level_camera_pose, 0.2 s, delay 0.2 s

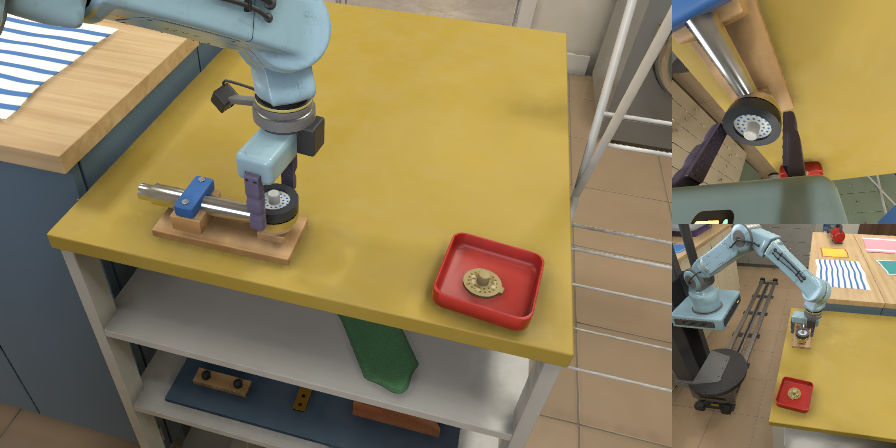R -50 447 570, 0 100 -1, 38 1 93, 69. Base. Camera 515, 1 67 74, 100 -2 0
R487612392500600499538501593069 B500500500

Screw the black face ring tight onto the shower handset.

R480612392500600499446501584069
